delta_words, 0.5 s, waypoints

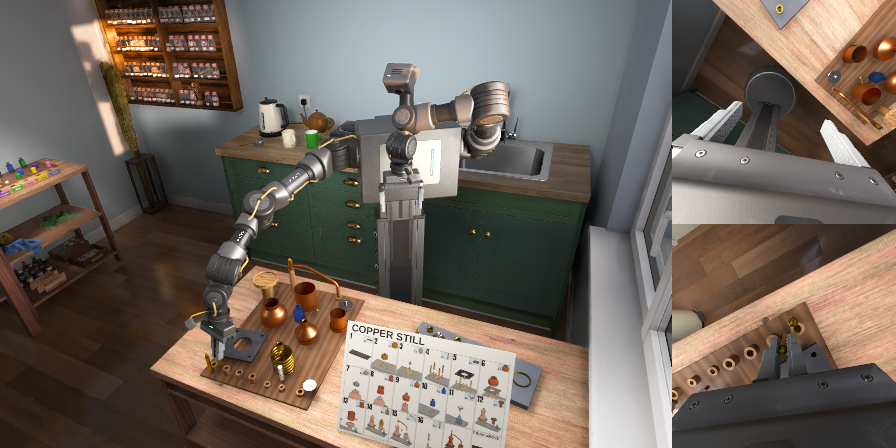R -435 998 958, -16 97 -20, -79 0 62, 10. L 164 693 1269, 0 100 0, -100 0 -4, 110. Base. Camera 1079, -4 51 86, 100 7 0

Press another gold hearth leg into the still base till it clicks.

R right 69 up 58 away 18 ccw 6 close 10 L right 1 away 1 tipaway 0 B500500500
